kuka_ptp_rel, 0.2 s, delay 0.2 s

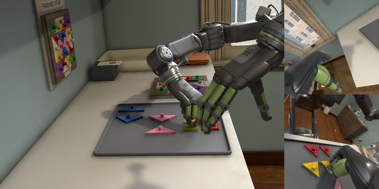R joints 81 25 -85 69 119 -87 -89, 477 -77 789, 0 0 -100, -66 75 0, 1, tips 15 34 124, 16 58 125, 7 44 72, -10 40 64, -21 39 58. L joints 69 59 -38 109 65 -96 35, 498 317 971, 0 0 -100, -100 0 0, 96, tips 15 12 123, 21 -106 124, 4 -106 125, -13 -107 122, -28 -104 102. Torso joints 286. Base. Camera 709 846 1223, -8 -94 -33, -99 11 -8

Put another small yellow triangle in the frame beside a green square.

R: PTP_REL {A1 2.49, A2 2.21, A3 -1.13, A4 2.85, A5 1.74, A6 1.02, A7 3.28}
R: GRIP(0.6)
L: PTP_REL {A1 -0.04, A2 0.00, A3 -0.02, A4 0.06, A5 -0.03, A6 0.02, A7 0.05}
